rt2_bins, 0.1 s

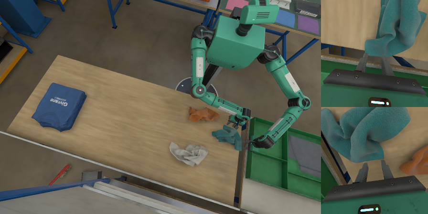R 503 221 865, 9 0 -100, -9 -100 -1, 37. L 642 344 874, 0 -15 -99, -100 -1 0, 37. Base. Camera 1046 -322 2123, -38 -4 -93, -28 96 8

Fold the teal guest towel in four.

0 128 128 127 128 128 128 169 128 128 127 128 128 128 169 128 128 128
